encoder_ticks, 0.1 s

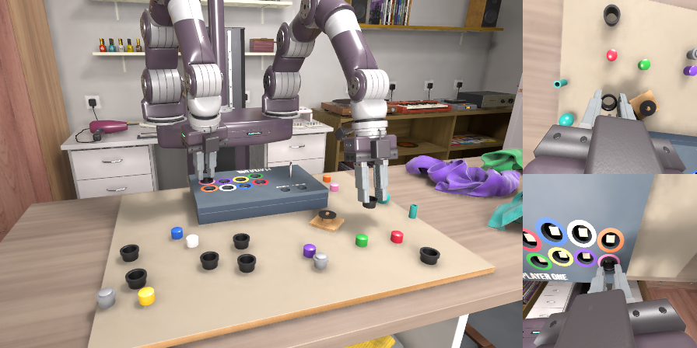R joints -13 18 25 102 3 48 -4, 369 -111 81, -25 -2 -97, 25 -97 -4, 18. L joints 2 38 15 82 2 30 -5, 588 207 74, 26 0 -96, -2 -100 0, 30. Torso joints 683. Base. Camera 1133 -192 353, -90 26 -34, 28 96 0
1901,2257,2333,3210,2078,2597,2004,18,2074,2478,2214,2979,2066,2390,1995,30,683,0,0,2048

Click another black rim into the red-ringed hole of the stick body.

1902,2274,2347,3208,2080,2568,2001,18,2041,2423,2233,3038,2071,2370,1984,0,683,0,0,2048
